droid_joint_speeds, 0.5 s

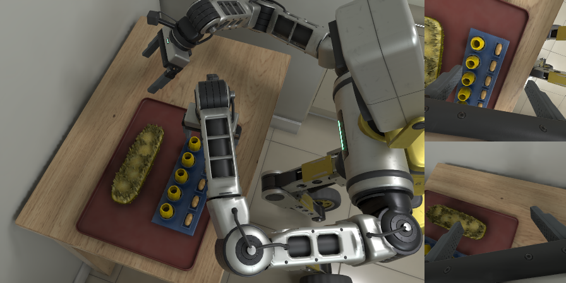R joints 76 42 -48 103 -120 90 34, 564 -193 961, 65 16 -74, 23 -97 -1, 110. L joints 99 13 -77 92 -79 98 -21, 402 -23 922, 0 -12 -99, -98 21 -3, 104. Torso joints 245. Base. Camera 398 430 1725, 0 -48 -88, -100 -3 2

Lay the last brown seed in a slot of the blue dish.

[0.00, 0.00, 0.00, 0.00, 0.00, 0.00, 0.00, 0.00, -0.29, 0.76, 0.33, 0.24, 0.24, -0.27, -0.29, 0.00, -0.002, 0.000, 0.000, 0.000]
